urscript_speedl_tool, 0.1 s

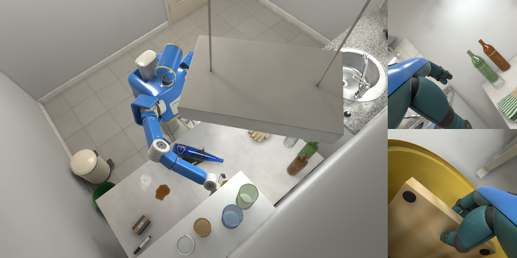R 85 1476 225, 14 97 -18, 60 -23 -76, 13, tips 14 33 123, 23 59 124, 4 62 124. L 352 1442 1103, 38 78 -50, -46 63 63, 96, tips 15 12 123, 21 -106 124, 4 -106 125. Base. Camera 2451, -7 89 44, 100 8 0

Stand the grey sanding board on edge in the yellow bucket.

speedl(in_tool([-0.009, 0.005, 0.018, 0.03, -0.01, 0.00]), a=5) # right
rq_move(255) # right
set_thumb([0.000, 0.000, 0.000]) # right
set_index([0.000, 0.000, 0.000]) # right
set_middle([0.000, 0.000, 0.000]) # right
speedl(in_tool([0.000, 0.000, 0.000, 0.00, 0.00, 0.00]), a=5) # left
rq_move(0) # left
set_thumb([0.000, 0.000, 0.000]) # left
set_index([0.000, 0.000, 0.000]) # left
set_middle([0.000, 0.000, 0.000]) # left
set_base([0.000, 0.000, 0.00])
